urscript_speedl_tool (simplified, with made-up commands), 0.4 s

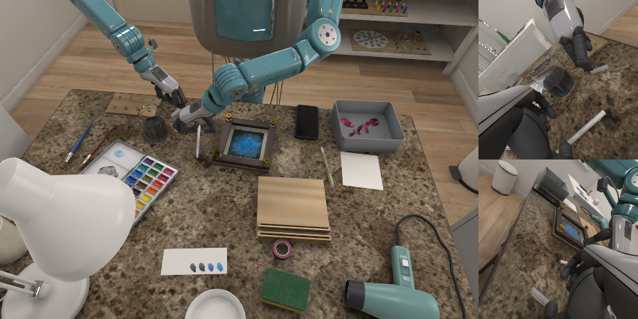R -216 629 697, 0 100 0, 83 0 -55, 26, tips 16 19 107, 16 76 108, 6 44 74. L -127 629 571, 0 100 0, 100 0 4, 27, tips 16 -19 107, 16 -78 110, 6 -43 74. Base. Camera 672, 0 80 60, 100 0 0

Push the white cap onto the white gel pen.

right: speedl(in_tool([0.002, 0.000, 0.042, 0.00, 0.00, 0.00]), a=5)
right: rq_move(207)
right: set_thumb([0.001, -0.003, -0.002])
right: set_index([0.004, -0.016, 0.000])
right: set_middle([0.000, 0.000, 0.000])
left: speedl(in_tool([0.002, 0.000, 0.041, 0.00, 0.00, 0.00]), a=5)
left: rq_move(209)
left: set_thumb([-0.002, 0.006, -0.004])
left: set_index([0.001, 0.015, -0.002])
left: set_middle([0.000, 0.000, 0.000])
set_base([0.000, 0.000, 0.000])
